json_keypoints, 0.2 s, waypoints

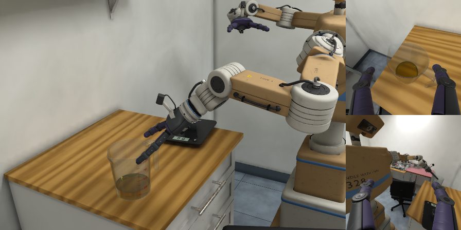R 349 -57 363, -53 85 -7, 85 53 3, 126, tips 0 -74 146, 0 74 147. L 400 615 159, 70 35 -62, 45 -89 0, 126, tips 0 74 146, 0 -74 147. Camera -119 1306 612, 48 -78 -39, -86 -50 -5
{"right": {"points": [412.6, -158.8, 371.0, 287.4, -96.0, 360.5, 411.2, -18.5, 364.8], "thumb": [0.0, -74.4, 146.1], "index": [0.0, 73.6, 146.7]}, "left": {"points": [315.4, 572.2, 232.6, 432.7, 549.5, 158.8, 366.9, 680.0, 158.7], "thumb": [0.0, 74.4, 146.0], "index": [0.0, -73.8, 146.8]}}

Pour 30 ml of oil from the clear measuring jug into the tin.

{"right": {"points": [412.5, -158.9, 371.0, 287.3, -96.1, 360.5, 411.0, -18.5, 364.9]}, "left": {"points": [315.7, 571.5, 232.7, 433.1, 548.8, 158.8, 367.3, 679.3, 158.7], "thumb": [0.0, 74.5, 146.0], "index": [0.0, -73.8, 146.9]}}
